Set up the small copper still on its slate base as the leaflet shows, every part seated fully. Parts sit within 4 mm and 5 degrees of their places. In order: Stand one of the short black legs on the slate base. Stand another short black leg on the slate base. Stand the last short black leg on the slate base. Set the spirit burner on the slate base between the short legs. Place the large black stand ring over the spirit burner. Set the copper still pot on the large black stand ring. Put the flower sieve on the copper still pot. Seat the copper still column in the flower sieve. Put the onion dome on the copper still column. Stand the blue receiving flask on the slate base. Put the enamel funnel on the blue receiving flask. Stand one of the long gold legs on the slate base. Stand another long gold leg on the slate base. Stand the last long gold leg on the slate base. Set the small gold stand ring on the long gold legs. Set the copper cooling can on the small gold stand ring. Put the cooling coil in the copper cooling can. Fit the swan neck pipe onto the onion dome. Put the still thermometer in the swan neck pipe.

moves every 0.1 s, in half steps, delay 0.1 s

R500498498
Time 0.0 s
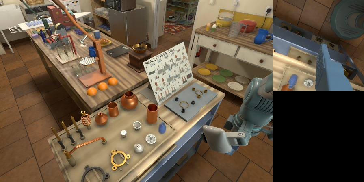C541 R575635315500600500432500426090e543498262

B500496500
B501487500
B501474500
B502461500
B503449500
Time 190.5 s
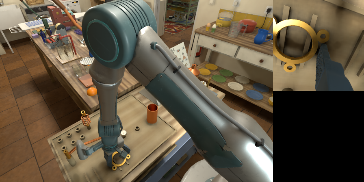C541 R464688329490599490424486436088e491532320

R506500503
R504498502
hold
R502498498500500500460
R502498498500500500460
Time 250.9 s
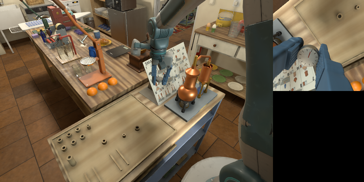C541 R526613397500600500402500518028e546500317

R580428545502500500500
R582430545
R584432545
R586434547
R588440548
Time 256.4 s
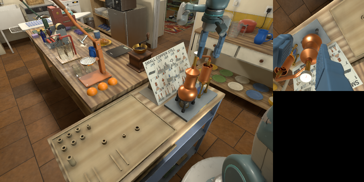C541 R566586395500600501402500518045e561494304

hold
hold
hold
hold
hold
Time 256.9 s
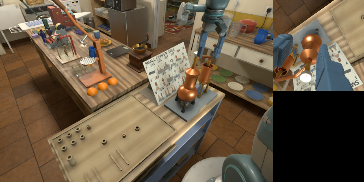C541 R566587395500600501402500518045e561494304

done
